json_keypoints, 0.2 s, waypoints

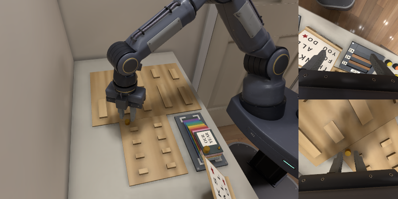R 546 -337 37, 0 0 -100, -65 76 0, 27. L 460 183 196, 0 0 -100, 0 100 0, 110. Base. Camera 747 60 551, -42 -58 -70, -83 56 3
{"right": {"points": [545.6, -337.7, 156.7, 561.1, -355.3, 36.7, 530.7, -319.4, 36.7]}, "left": {"points": [459.7, 182.8, 316.3, 459.5, 247.8, 196.4, 459.5, 117.8, 196.3]}, "base": [0.0, 0.0, 0.000]}

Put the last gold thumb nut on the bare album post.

{"right": {"points": [546.4, -336.7, 157.0, 561.9, -354.3, 37.0, 531.5, -318.3, 37.0]}, "left": {"points": [459.7, 182.8, 316.4, 459.7, 247.8, 196.4, 459.6, 117.8, 196.4]}, "base": [0.1, 0.0, 0.001]}
